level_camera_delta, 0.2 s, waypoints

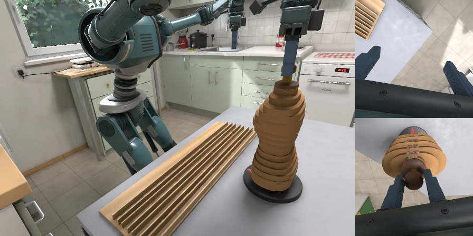R 243 101 450, 0 100 0, 51 0 86, 35. L 261 90 980, 0 100 0, 28 0 96, 110. Base. Camera 433, -3 41 91, 100 8 0

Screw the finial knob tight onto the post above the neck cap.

R500499500500445500500 L500500500 B500500500
